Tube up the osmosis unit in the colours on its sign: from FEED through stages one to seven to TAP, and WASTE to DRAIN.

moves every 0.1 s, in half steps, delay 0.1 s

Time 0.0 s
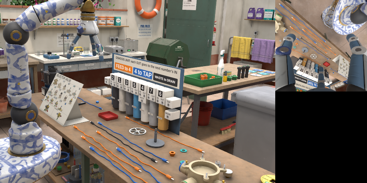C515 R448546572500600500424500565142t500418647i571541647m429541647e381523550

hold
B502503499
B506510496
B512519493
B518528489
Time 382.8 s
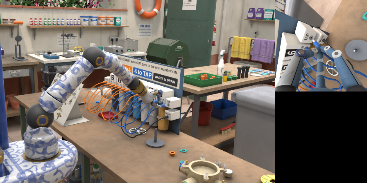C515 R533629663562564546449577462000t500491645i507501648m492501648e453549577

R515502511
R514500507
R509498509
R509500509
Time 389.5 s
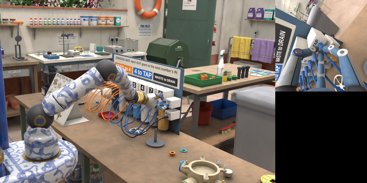C515 R540627668574534558473594479017t500483646i514508646m486508646e466559570

R467446482491500511500t500493500i507504500m493504500
R459438479487500517500t500488500i510506500m490506500e422420502
R452432472487500519500t500484500i514508500m486508500e403416505
R448430468487500517500t500483500i515509500m484509500
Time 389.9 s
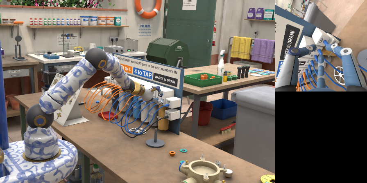C515 R531615664570546555464589472040t500471646i524514646m476514647e451544569

R452434466489500513500t500483500i516509500m484509500
R458440467491500509500t500483500i516509500m484509500
R462442465493500508500t500487500i512507500m488507500
R461442461495502508500
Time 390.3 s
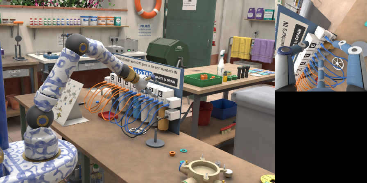C515 R522602656566554552458584466083t500450647i542524647m458524647e433533568

R459444459
R461448461496500504500
R468456472
R477470480
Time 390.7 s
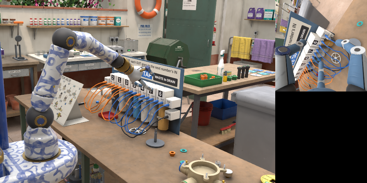C515 R514590649565556551456583465089t500447647i545526647m455526647e424527558

R489484489
hold
R500500500
hold
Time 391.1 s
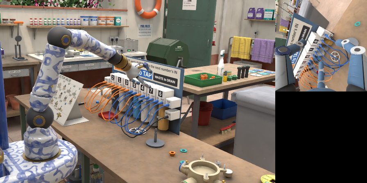C515 R513588647565557551455582465089t500447647i545526647m455526647e422527557

hold
hold
R502500498
hold
hold
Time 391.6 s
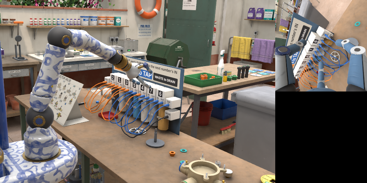C515 R513588647565557551455582465089t500447647i545526647m455526647e422527557

hold
hold
R500500500
hold
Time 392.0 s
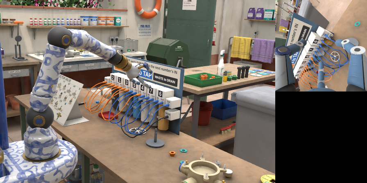C515 R513588647565557551455582465089t500447647i545526647m455526647e422527557

hold
hold
hold
hold
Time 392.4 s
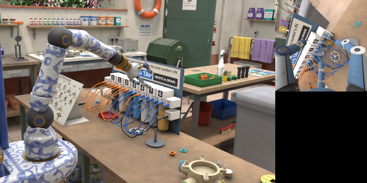C515 R513588647565557551455582465089t500447647i545526647m455526647e422527557

done
